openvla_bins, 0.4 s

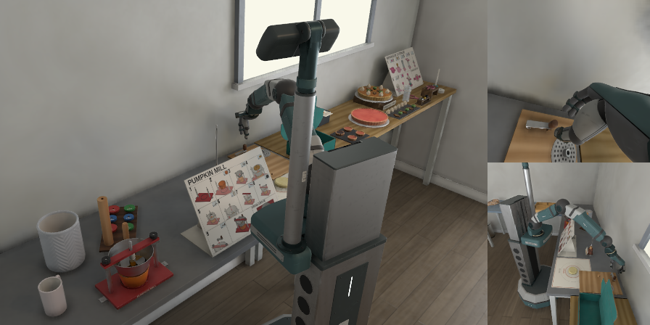R 4 -134 2134, -2 88 48, -29 -46 84, 34, tips 15 23 125, 23 71 125, 6 72 126. Base. Camera 1039, 2 -87 -48

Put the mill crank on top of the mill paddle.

130 140 146 128 130 129 90 128 128 128 128 128 128 128 128 128 128 128 128
